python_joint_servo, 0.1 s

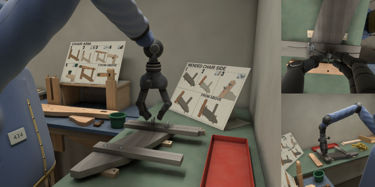R joints 134 4 -105 104 -67 39 25, 594 184 893, 0 0 -100, -98 21 0, 27, tips 0 -26 176, 15 24 178, -15 24 178. Torso joints 351. Base. Camera 676 -729 1175, -14 97 -21, 99 14 -1
arm.servo_j([2.338, 0.069, -1.839, 1.820, -1.161, 0.684, 0.433])
arm.gripper.move(0.027)
arm.move_thumb(0.000, -0.026, 0.176)
arm.move_index(0.015, 0.024, 0.178)
arm.move_middle(-0.015, 0.024, 0.178)
torso.move(0.351)
base.move(0.000, 0.000, 0.000)

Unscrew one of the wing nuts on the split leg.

arm.servo_j([2.325, 0.069, -1.853, 1.841, -1.133, 0.657, 0.457])
arm.move_thumb(0.000, -0.026, 0.177)
arm.move_index(0.015, 0.024, 0.179)
arm.move_middle(-0.015, 0.024, 0.179)
